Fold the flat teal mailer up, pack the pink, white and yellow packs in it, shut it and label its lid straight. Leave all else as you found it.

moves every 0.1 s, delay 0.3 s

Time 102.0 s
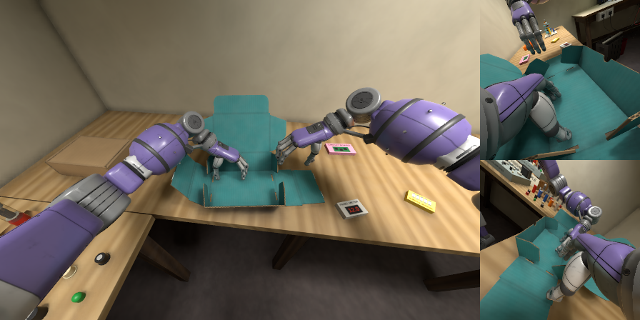C546 R540591337485599499401485498075t515502624i522592626m504592625r487592622e601548276 L488612338505597477400504494073t512497624i521409625m504408625r488408622e426569288 E500546

R502495498489521506500t500491500i499509500m500509500r500509500 L499482491505499500500t501498500i500502500m500505500r500504500
R499497500489521506500t501487499i500513499m500513500r500514500 L500490485508500501500t501487498i500508499m500504499
R497500503488521506500 L500496482510500502500t500499500i500501500m500502500
R495500505488522506500 L499498481511499502500
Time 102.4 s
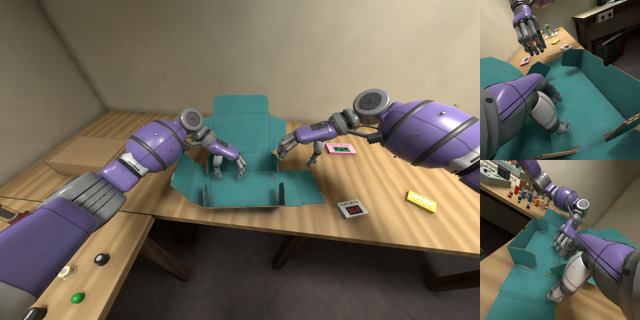C546 R541589336479597492404481520077t515501624i521593626m504593625r487593622e604548271 L488608337505597477400504494048t515484625i521422625m504420625r488420622e424568288 E500546

R495502506489522506500 L499501481510499501500m500500501
R494502506489521506500 L500503483509500501500
R495502505488521506500 L500509488506500501500
R495502506488521506500e505496495 L500515493503500501500
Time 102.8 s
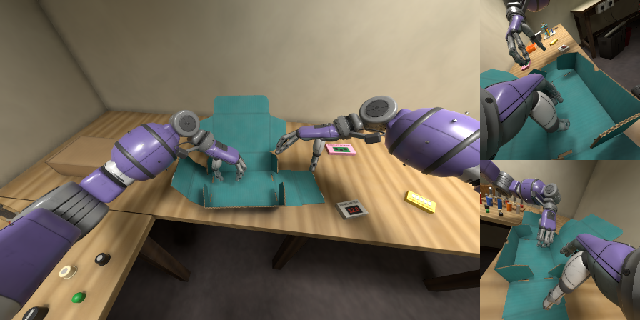C546 R539588337466593484419479554096t515488623i521604625m504606625r487607622e607548267 L488606330503600492400502493044t515482624i521424625m504423625r488422622e414571280 E500546

R495502506489522506500e505494495 L500517497
R494502505489521506500 L500514499
R494500505489521506500 L500511500
R494502505488522506500 L500512499
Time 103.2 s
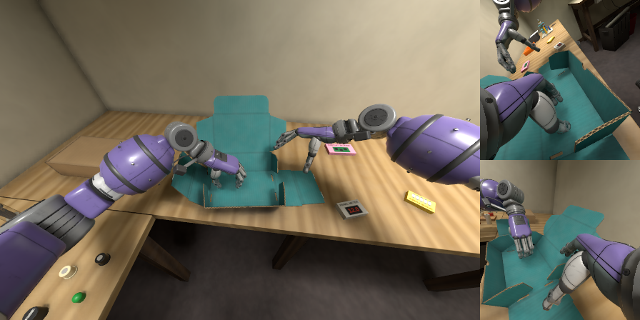C546 R537588339455587481437484576096t515488623i521604625m504606625r487607622e609548265 L487609327502600500400502493045t515483625i521424625m504423626r488422622e411573277 E500546

R494501505488522506500 L500510500
R494502504488521506500 L500513500
R494502505488521506500 L499514500t500499500
R495503506489521506500
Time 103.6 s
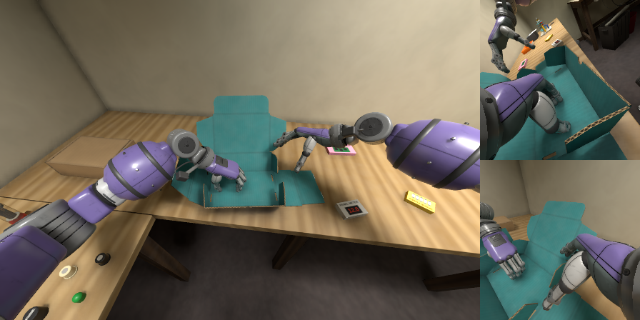C546 R534589342442580484464493593096t515488623i521604625m504606625r487607622e610546264 L488613326502600500400502493045t515484624i521424625m504423626r488422622e411574276 E500546

R495502506490519505500
R496501505492515504500
R497501503495509503500 Lt499497501i501499500m499499500
hold
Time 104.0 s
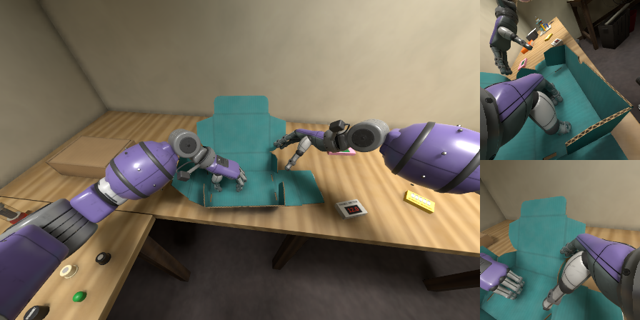C546 R531589344432573490493507599096t515488623i521604625m504606625r487607622e610544265 L488613327501600500400501494046t516485624i521424625m504423625r488422622e412574277 E500546

Lt499497501
hold
hold
Rt500497499i500506498m500502499 Lt498497500
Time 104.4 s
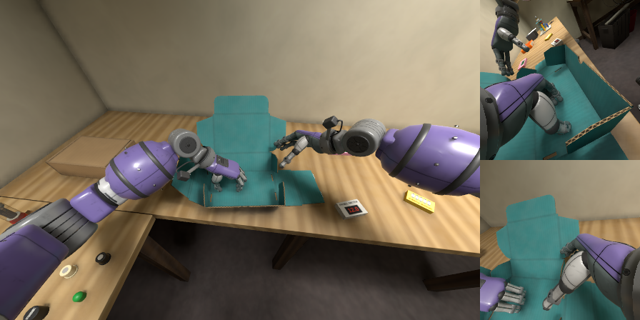C546 R530589345428569495506514599096t515488623i521604625m504606625r487607622e610545265 L488613327500600500400501493046t516484624i521423625m504423625r488422622e412574277 E500546

Rt499489495i500515493m500509496r500505497
Rt499482490i500520488m500513492r501509495
Rt500481486i500519486m500519486r501517488 Li500501501
Rt502487488i500514487m500513489r500518486 Lt497497501
Rt500493493i500507492m500511492 Lm500500501
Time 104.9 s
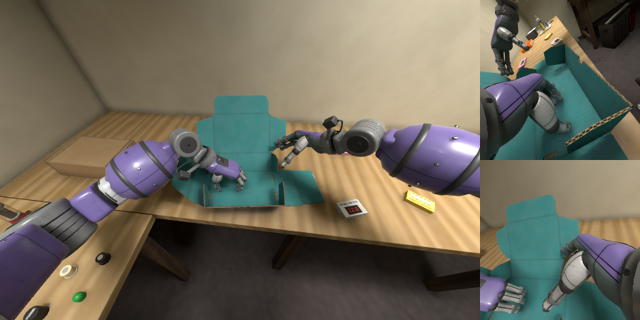C546 R530589345428569495506514599096t515484622i521609623m504609624r487608621e610545265 L488613327500600500400500493046t516484624i521423625m504423625r488422622e412574277 E500546

Rt498498497i500504496m500505496r500507494 Lt497496500
Rt499499499 L499514499m500501500
R499502501 Li499500500
R497505496500501500500
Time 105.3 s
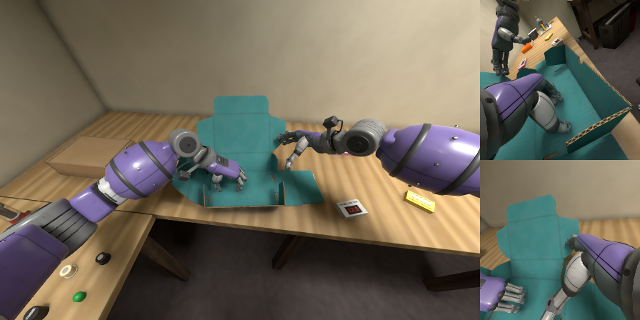C546 R530589345428569495506514599096t516464607i521628608m504628610r487628607e610545265 L488613327501600500400501493046t516484625i521423626m504423625r488422622e412574277 E500546

R493509491501502499500 Lm501500500
R492511488502503499500e503502495 Lt497495500
R491511488503502499500
R491512487503502500500
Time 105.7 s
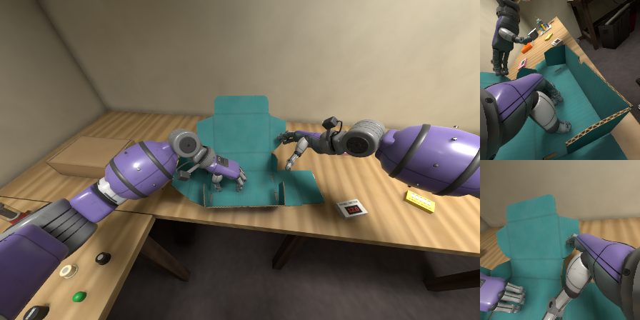C546 R529590343428569495507514599096t515464606i521630607m504630608r488631604e611545264 L488613327501600500400501493046t515484625i521424626m504423625r488422622e412574277 E500546

R491511488502502500500
R493512489 Li501500500
R494511492 Li501500499
R495510494 Lt497495499
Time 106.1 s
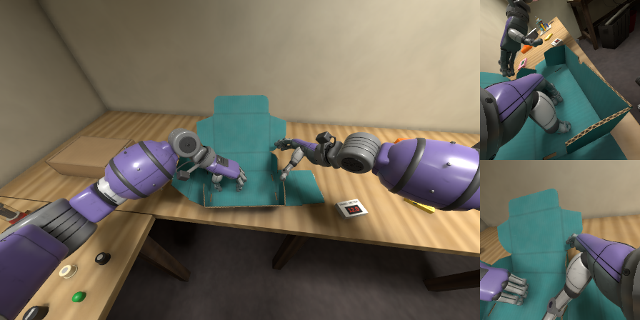C546 R526594339429570500510510599096t515464606i521630607m504630608r488631604e611546262 L488613327501600500400501493046t515484625i520423626m505423625r488422622e412574277 E500546

R496507496 Lt497495499m499500500
R497505495
R498502493 Lt497494500
R499502492 Li500499501
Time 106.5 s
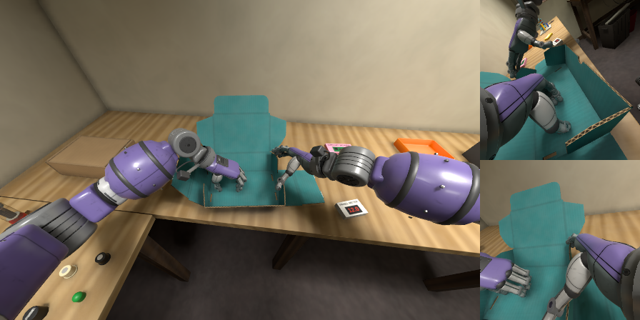C546 R524598334429570502512509599096t515464606i521630607m504631608r488631604e611550261 L488613327500600500400500493045t515484624i521424625m505423625r488422622e412574277 E500546

R499502492i499499500
R499502492
R499502493m500499501 Lt497494500
R498503492i498498501 Li499499500
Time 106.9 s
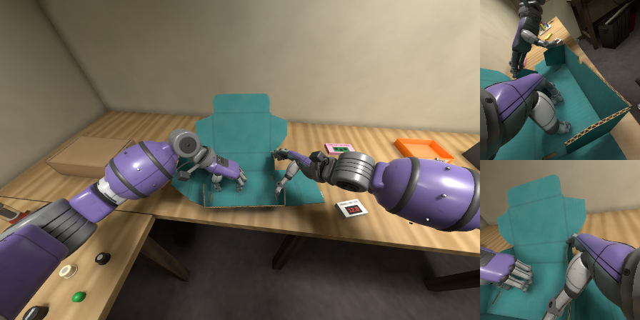C546 R523599331429570502512509599096t515464606i522631607m504631608r488631604e612551259 L488613327500600500400500493046t515484624i521424625m504423625r488422622e412574277 E500546

R499504493 Lt497494500
R499504493m500498501
R499505493
R499505493i497498501
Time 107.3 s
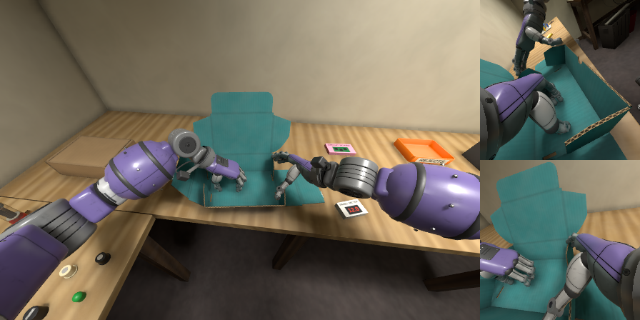C546 R522599328429570502512509599096t515464606i522631606m504631608r488631604e613551257 L488613327501600500400501493045t515484624i521424625m504423625r488422622e412574277 E500546

R499506493m501498501
R499506494 Lm501500500
R499507494
R499507494i496498501 Lt498494500i500499500
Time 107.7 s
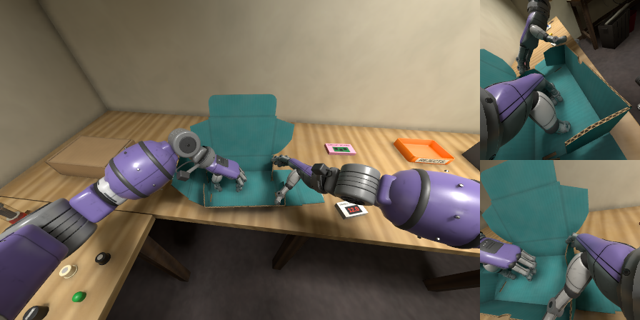C546 R522600325429570502512508599096t515464606i522630607m503631608r488631604e613551255 L488613327500600500400500493045t515483624i521423625m504423625r488422622e412574277 E500546

R498508494
R497510497500502499500i495498501m502498501
R496511499502504499500
R497509500501504500500
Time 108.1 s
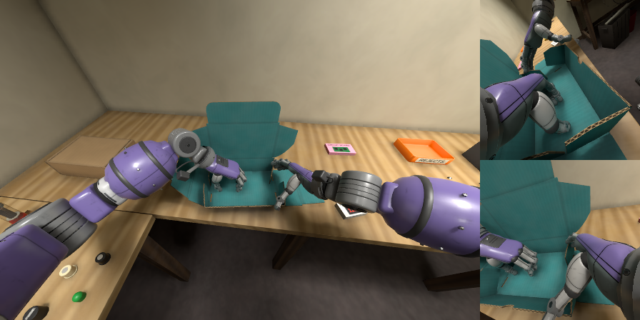C546 R522601321429570503512508599096t515464606i523630607m503630608r488631604e614552254 L488613327500600500400500493045t515483624i521423625m504423625r488422622e412574277 E500546

Ri493495504m502498502
Ri492494504 Lm499501501
Ri491494504
hold
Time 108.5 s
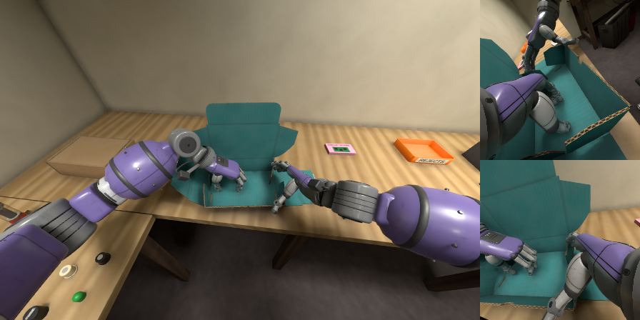C546 R521603321430571509515503599096t515464606i524632605m504631608r488631604e613556252 L488613327500600500400500493045t515483624i521423625m505423625r488422622e412574277 E500546

R500506501497500500500i490493504
R499506501498501500500 Li500501500
R498507501499502500500t500502502i493493505m501497502r500498502 Lt498493499
R499506501t500503502i496496503m501499501 Lm500499500
R501505502t500506504i497494504m501498501r500496504
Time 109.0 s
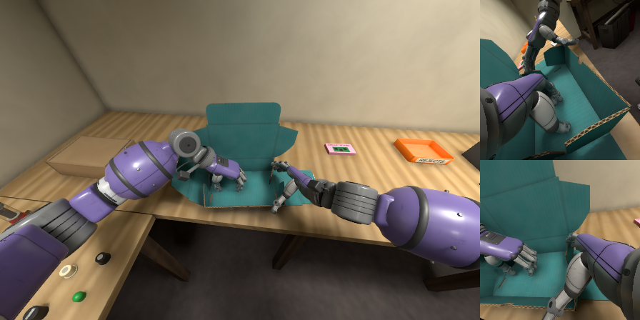C546 R521603321430571510516502599096t515464606i524632606m503630609r488631604e613556252 L488613327500600500400500493046t515484625i521423625m504424625r488422622e412574277 E500546

R502504503t500509506i497492505m501496502
R503503504t500508506r500496504
R503503505t499507505
R503503505t498506504i496493504m501497501r500497502
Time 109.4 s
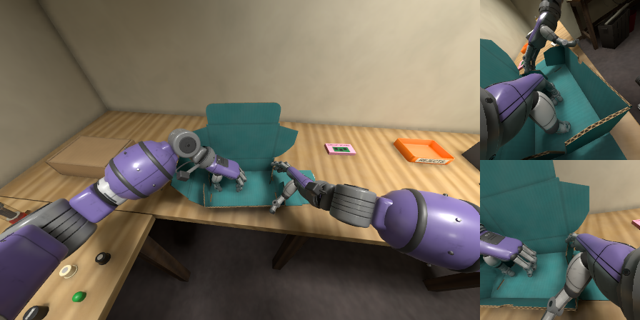C546 R521603321430571512517501598096t516467608i524631607m503629609r488628608e613557252 L488613327501600500400501493045t515484624i521423625m504423625r488422622e412574277 E500546

R503503505t498502502i496496503m501499501
R504503505t497500500r500498501
R504503505t497500500 Lm499500500
R504503505t498501501i497497502m501499501r500498501 Lt499493500
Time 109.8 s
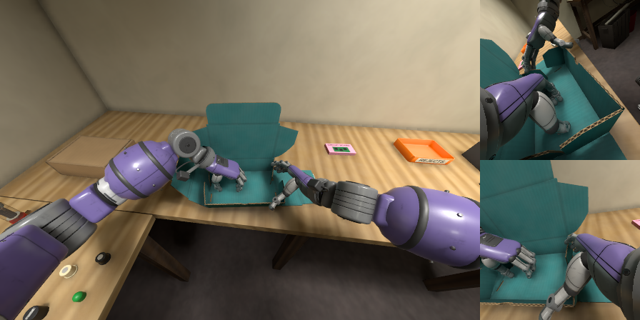C546 R521602322430571511517502598096t518471612i524627609m503626611r488624611e613556252 L488613327501600500400501493045t515483624i521423625m504423625r488422622e412574277 E500546

R504503505t498502501
R504502505499501500500t498502501i497498501m501499501r500499501e501495502
R503502505t498503501i497498501r500499501
R503502506m501499501 Li500502500
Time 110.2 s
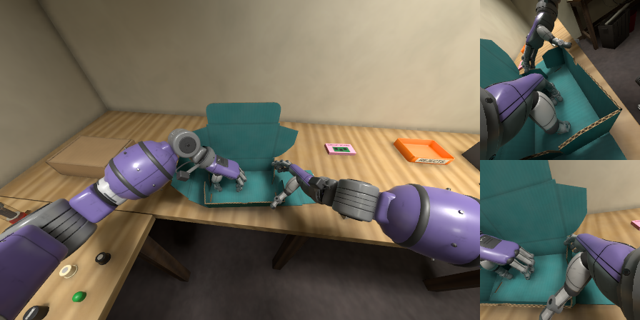C546 R522602323430571511518502598096t517470612i524625611m503625612r488622612e613555252 L488613327501600500400501493045t515483624i521423625m504423625r488422622e412574277 E500546

R503502506
R503502505 Lm501499500
R503503504
Lm501499501
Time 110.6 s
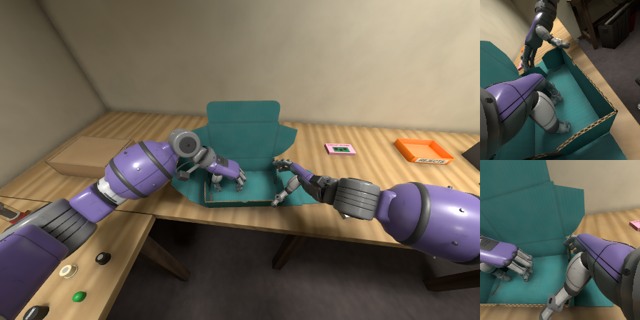C546 R523602324430571512519502598096t517471612i524623612m503624612r488621613e614554253 L488613327500600500400500493045t515483624i521423625m503423625r488422622e412574277 E500546

hold
R501503503 Lm500501500
Li500502500
Lt498493500
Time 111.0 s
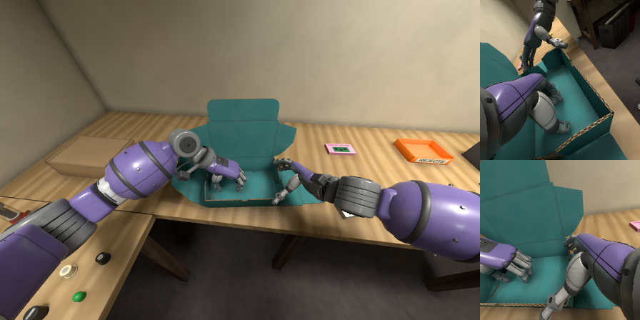C546 R524601325430571512518502598096t517472613i524623612m503624613r488621613e614554253 L488613327500600500400500493046t515483624i521423625m504423625r488422622e412574277 E500546

hold
hold
Rt498501501
hold
Lm499500500
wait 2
R501503503
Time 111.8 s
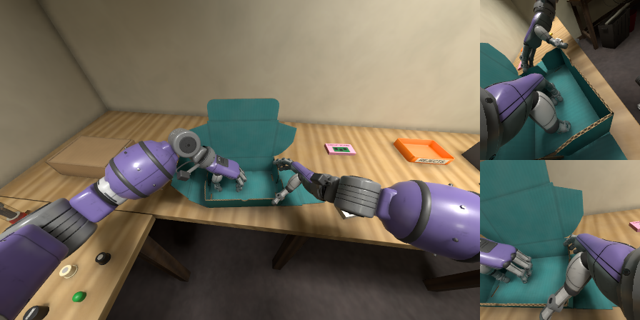C546 R524601325430571512519502598096t517472613i524623612m503624613r488621613e614554253 L488613327500600500400500493045t515483625i521423625m504423625r488422622e412574277 E500546

R501502503498499500500
hold
Lm501500501
R501503503
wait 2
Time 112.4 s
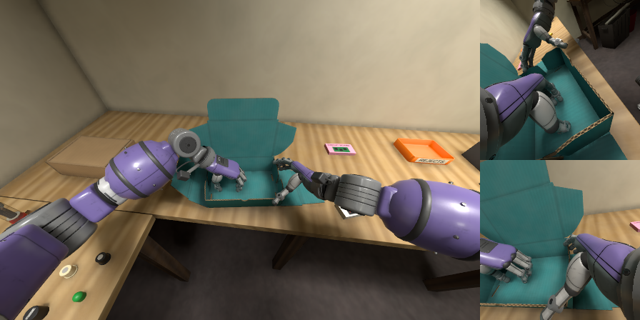C546 R524601325430571511518503598096t516472613i524623612m503624613r488621613e614553253 L488613327500600500400500493045t515483625i521423625m503423625r488422622e412574277 E500546

Lm500499500
hold
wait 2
Li500500501
hold
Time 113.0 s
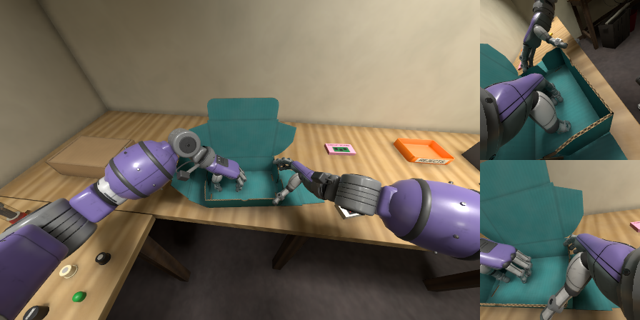C546 R524601325430571511518503598096t516472613i524623612m503624613r488621613e614553253 L488613327500600500400500493044t515483625i521424625m504423625r488422622e412574277 E500546

Li500499500
Lt498493499
hold
Lt498494499i500499500m500501500
Rt499502501
R500503502 Li500498500
R498504500t499499500i497501500m501501500r500502499
R496505497t499496497i497503498m501503499r500506496
R494506495500501500500t499494495i497504497m501504498r500508494 Lt498494500
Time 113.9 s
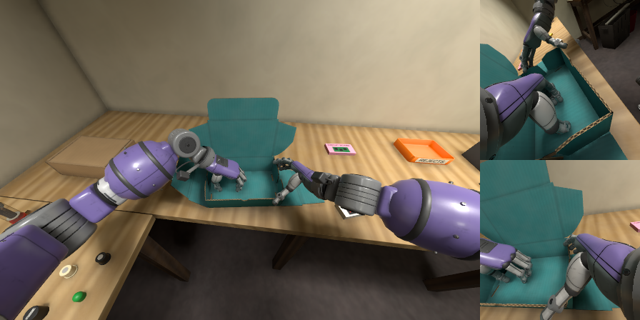C546 R524601325430571511518503598096t516472613i524623612m503624613r488621613e614553253 L488613327501600500400501493045t515483624i521424625m504423625r488422622e412574277 E500546

R493506494t500495495m501503498
R493506495t500496496i496502498
R494505496i495500499m501499499
R496504498t500499499m501498500 Li500497500
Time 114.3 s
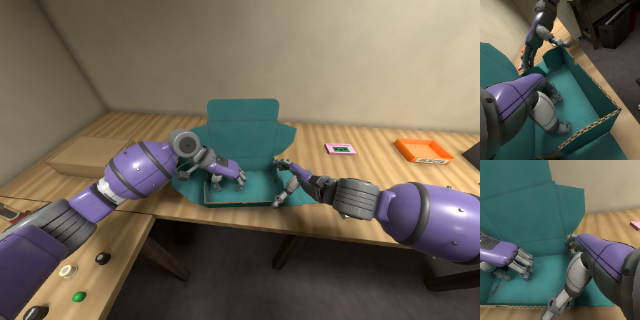C546 R522602323430571512519502598096t515467609i524627609m503629610r488627608e613555253 L488613327501600500400501493045t515483624i521424625m504423625r488422622e412574277 E500546

Li500497501
Rt500504503i497496503
Rt500508506i497493504m501494503
Rt500513509i497490506m501492504 Lt498493500
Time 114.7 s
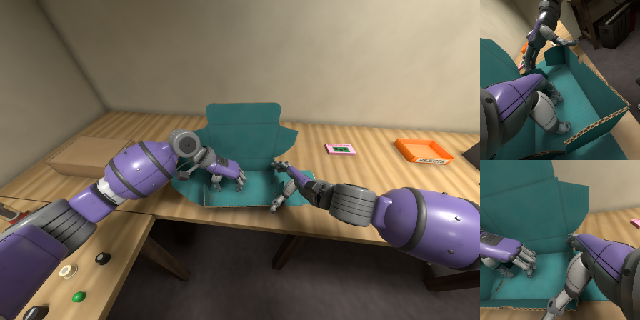C546 R521603321431571512519501598096t515464607i523630607m503632607r488629607e613556253 L488613327501600500400501493045t515483624i521423625m504423625r488422622e412574277 E500546

hold
Rt499508505i498496503m502495503
Rt499503502i498499501r500494505 Lt498494500
Rt498499499i498501499m502498502
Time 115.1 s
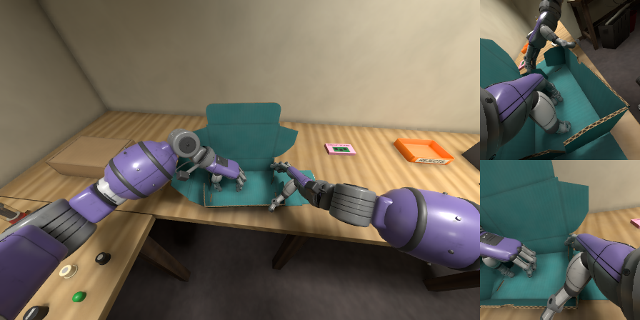C546 R520603321430571512519502598096t516470611i523624611m502629609r488629607e613556253 L487613327501600500400501493045t515483624i521423626m504423625r488422622e412574277 E500546

hold
Ri498500500r500497502
R499503502t499499500i497501500 Li500498500
Rt499499499i497502499m502499501r500506494
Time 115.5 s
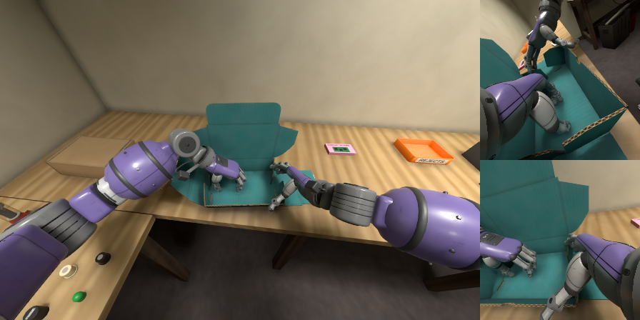C546 R520603321430571512519502598096t516470612i524623611m502628609r488624611e613556253 L487613327501600500400501493045t515483624i521423626m504423625r488422622e412574277 E500546

Ri497501499m502498502r499500500
R500502501498499501500t500499499 Lt499494500i500498500
R501501501t500502501i497499500m502497502r500501499
R502501502498498501500t500505504i497497502m502495503
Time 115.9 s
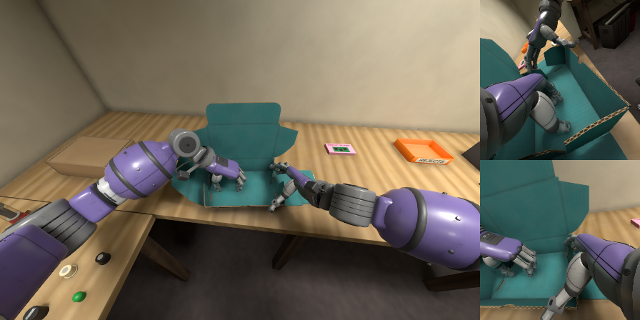C546 R520603321430571512519502598096t515468610i524624611m502629610r488625609e613556253 L487613327501600500400501493045t515483624i521423626m504423625r488422622e412574277 E500546

R503500503498498500500t500506504r500501499 Lt499495500
R503499504t500505504i497497502 Lm500499500
R503499504498499500500t500502501i497499501r500495504
R503499504t499500500
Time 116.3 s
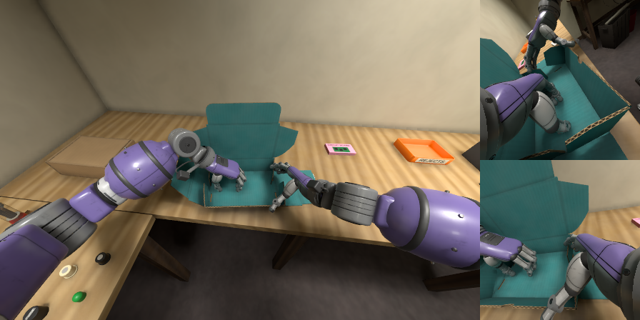C546 R521603321430570510517503598096t515471612i524623612m502628610r488626609e613556252 L487613327500600500400500493045t516483624i521423625m504423625r488422622e412574277 E500546

R503499504499499501500t499500500
R503499504499499501500t499501501i498500500m502497502 Li500499500
R503499504t500502502i498499501r500499501
R502499504499499500500t500503502i498498501m502497502
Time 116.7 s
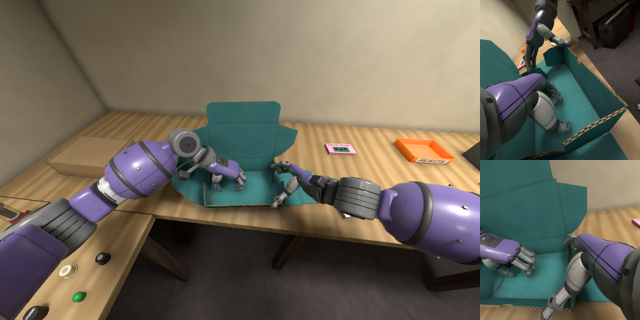C546 R522602322430571508516505599096t516473613i523622613m502626612r488621613e614554253 L487613327500600500400500493045t516483624i521423625m504423625r488422622e412574277 E500546

R502500504m502496502r500498501
R502500505499499500500t500505502i498497501m502496502r500498502 Lt499496500
R503500505t499505503i498497502m502495503r500498502
R503500504499499500500t499506503i498497502r500498501
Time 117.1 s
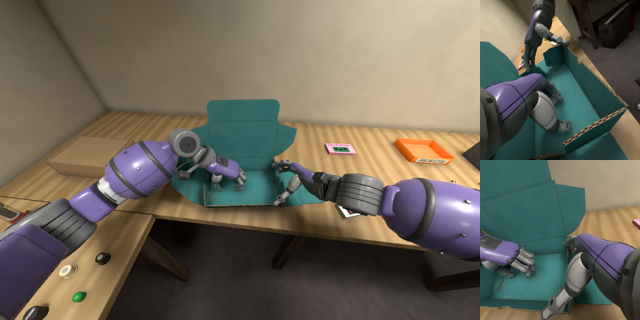C546 R523601323429571507515506599096t516475615i523620615m502624613r488620614e614552253 L487613327500600500400500493045t516483624i521423625m504423625r488422622e412574277 E500546

R502500504t500506503i498496502m502495503r500498501
R502500504499499501500t500507503i498496502m502495503r500498501
Rt500508502i498496502m502495502r500498502
R501501502t500508502i498496502m502495502r500497502
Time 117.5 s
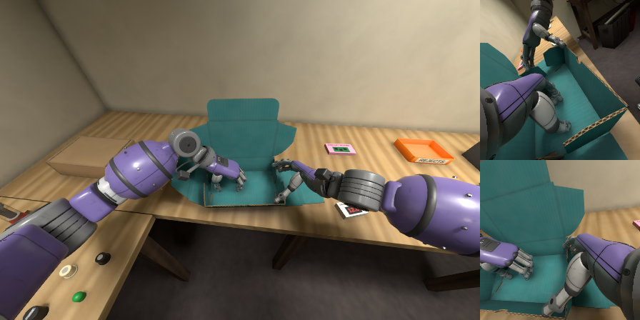C546 R524600324429571506514506599096t515480618i523616617m502621615r488617615e614551253 L487613327500600500400500493045t516483624i521423625m504423625r488422622e412574277 E500546

R500501502499500500500t500507502i498495502m502495502 Li500500501
Ri498496502m502495503r500497501
Rt500507502i498495502m502494503r500498501
Rt500508502i498494503m502494503r500497502 Li500499500
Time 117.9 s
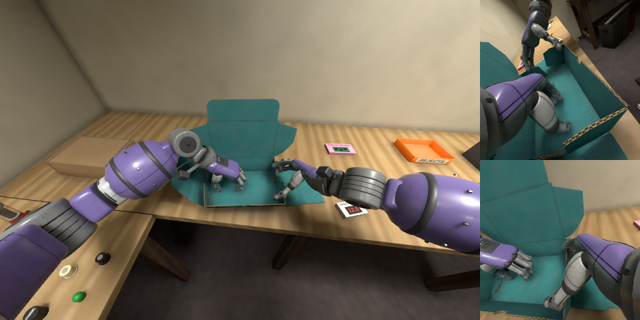C546 R525600324429570505514507599096t515490621i523611619m502617617r488614618e615551253 L487613327500600500400500493045t516483624i521423625m504423625r488422622e412574277 E500546

Rt500509502i498493503m502493503r500497502 Lm500501500
Rt500509501i498493503m502493503
Rt500482496i498505500m502496504
Rt500482497i498506499
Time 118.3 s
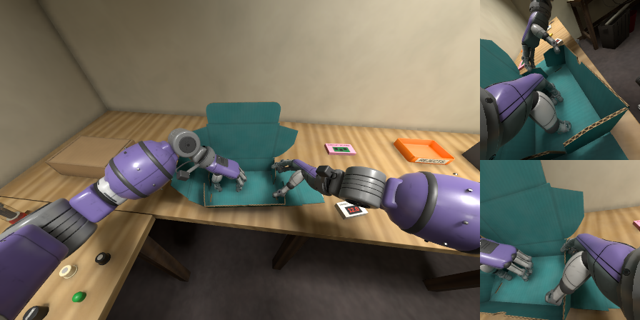C546 R525600325429570505514507599093t515500624i523605623m502613620r488611620e614550253 L488613327501600500400501493045t516483624i521423626m504423625r488422622e412574277 E500546

R499502500i497506498m503496503
Rm503494503
Ri496505498m504494503
Rm504493503
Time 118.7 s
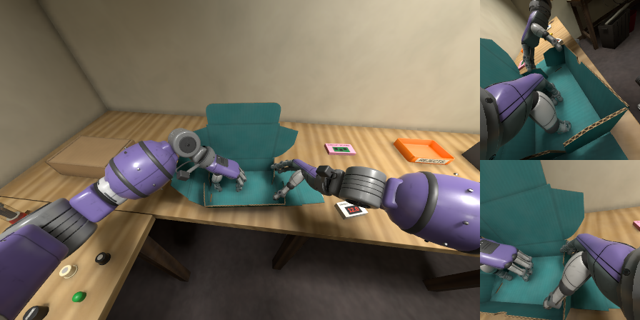C546 R525600325429570505514507599096t515487622i523606624m502612623r488610620e614550253 L488613327500600500400500493045t516483624i521423625m504423625r488422622e412574277 E500546

Rm505493502
Ri495505498m505492502 Li499499500
R500503501498499501500t500498499i494507496m505494501r500502499 L500508499
R500502501496497501500i494508495m506493500 L500494499
R501501501495495501500t500497498i493510493m506495499r500503498 L500476497t499496500i500499500
R502501500494495501500i493511493 L501456490t499500500i501500500
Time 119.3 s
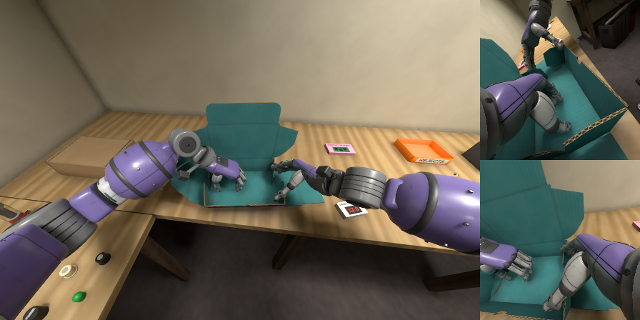C546 R525600324429570505514507599096t515485621i523607624m502612624r488610620e615551253 L488613327500600500400500493045t515483624i521423625m504424625r488422622e412574277 E500546

R503501499494495501500t500497498i492513491m507496500r500503498 L501451478501500499500t500503500
R502501499494495501500i492513491m507495500 L501461464502499499500
R501501499495496501500i491512492 L501476453503497498500i500501500e476495484
Rm507492502 L502490446505496498500
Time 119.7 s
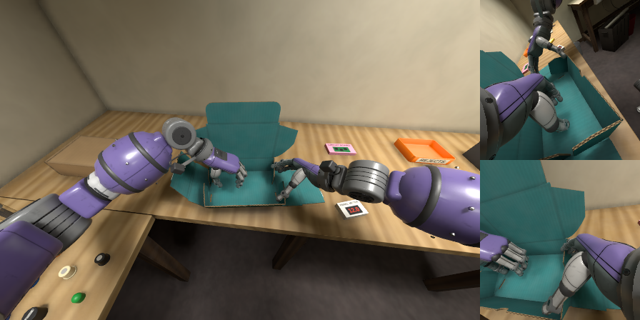C546 R525599324429570498508512599096t515482620i523610621m502615621r488613618e615548254 L488601323501600500400501494042t514480625i521422625m504424625r488422622e410571278 E500546

R500502499497499501500i490510495m507490504 L502501444506496497500t501501500
Ri489509495m508488504 L502514450505497497500
R500503500 L502524463503498498500
Ri488507496m508486505 L501532480
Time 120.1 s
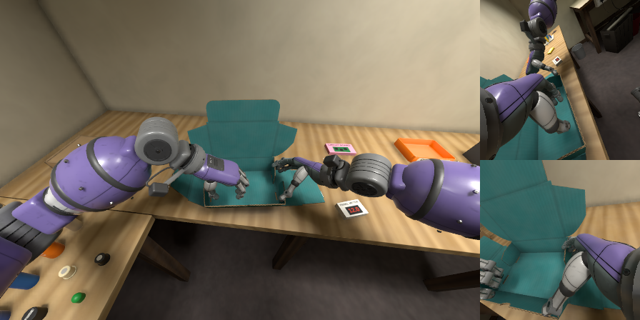C546 R526598323428569492504516599096t515480619i524615618m502619618r488615617e615546255 L489593302504600508401505489044t515483625i521423625m504424625r488422622e399570269 E500546

Rm508485505 L500529496
Ri487507496m508484505 L500516507500500500500
Rm509483505 L500504512
Ri486508495m509483505 L500498513
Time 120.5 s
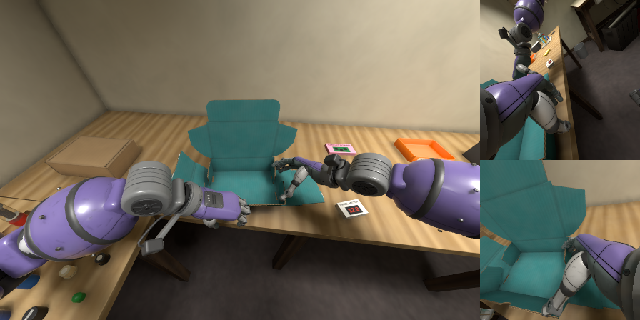C546 R526598323428569492504516599096t515480618i524615619m502619619r488615617e615546255 L489602292505599511401507487045t515483625i521423625m504424625r488422622e395574261 E500546

Rm509482504 L500498513
Ri485509494 L499498513
Ri485509493m509482504 L499499513
L500499513
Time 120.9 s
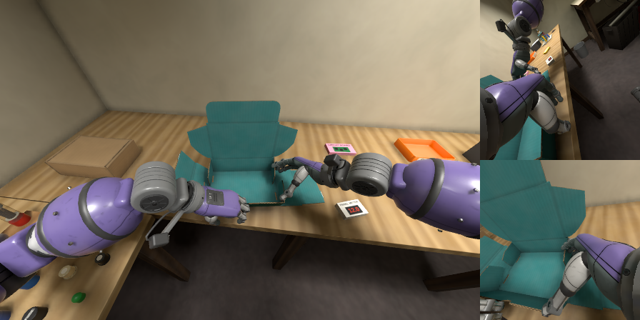C546 R526598323428569492504516599096t515480618i523613621m502617620r488615617e615545255 L489604296506599511401507487045t515483625i521423625m504424625r488423622e396575260 E500546

Ri485509492m510483503 L500499511
Ri484510492
hold
Lr499499500
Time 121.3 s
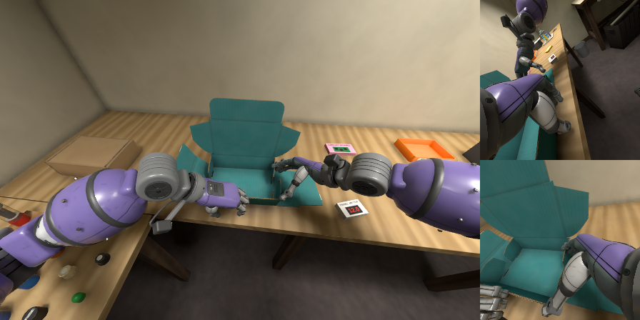C546 R526598323428569492504516599096t515480618i523612620m503615621r488615617e615546255 L489603301506599511401507487045t515483625i521423625m504424625r488423622e398574263 E500546

Ri483510492
Ri483511492m511483503
hold
Ri482511492 L500501500
L500501499
Rm512483503
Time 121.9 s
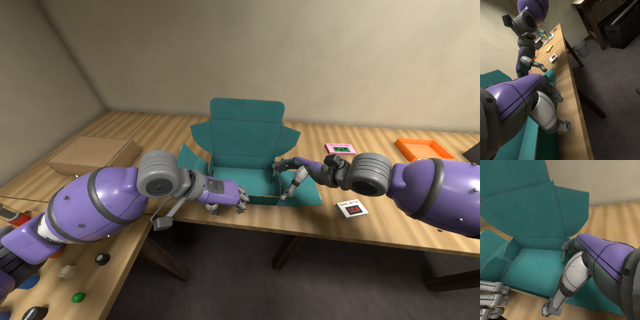C546 R526598323428569492504516599096t515480618i523612620m503615621r488615617e615546255 L489603302506599512401507487045t515483625i521423625m504424625r487423622e398574263 E500546

R500503500498500501500i481511491
hold
hold
R498505499499502500500t500499499i480511490m512484503r500501499 L505501500500504500500
